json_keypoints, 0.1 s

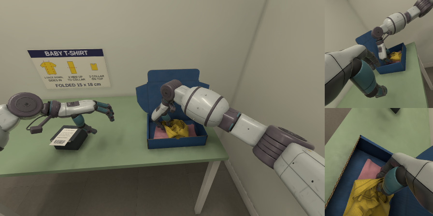R 832 -83 825, 4 -39 -92, 25 89 -37, 0, tips 19 48 153, 30 66 155, 6 69 154. L 723 216 968, 19 -37 -91, -42 80 -42, 69, tips 22 -13 153, 30 -103 154, 6 -103 154. Base. Head -5 35. Camera 232 -8 1382, 82 -7 -57, -9 -100 0
{"right": {"points": [827.1, -35.7, 935.4, 829.8, -92.0, 829.0, 834.8, -74.1, 821.6], "thumb": [19.1, 48.4, 152.8], "index": [30.2, 66.1, 155.0], "middle": [5.6, 68.9, 154.4]}, "left": {"points": [699.8, 260.8, 1077.5, 704.1, 252.2, 949.9, 741.8, 180.6, 987.1], "thumb": [21.6, -13.2, 152.9], "index": [29.9, -102.7, 154.0], "middle": [5.8, -102.8, 153.9]}, "base": [0.0, 0.0, 0.000], "head": [-0.088, 0.609]}

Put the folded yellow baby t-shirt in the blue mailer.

{"right": {"points": [828.6, -30.2, 934.4, 826.9, -98.2, 833.5, 837.8, -62.9, 817.5], "thumb": [22.1, 36.4, 152.8], "index": [29.2, 80.1, 154.0], "middle": [5.6, 78.9, 154.4]}, "left": {"points": [699.8, 260.9, 1077.6, 704.0, 252.5, 949.8, 741.9, 180.5, 987.2], "thumb": [21.7, -12.9, 152.9], "index": [29.8, -102.9, 154.0], "middle": [5.8, -102.9, 153.9]}, "base": [0.2, 0.0, 0.000]}
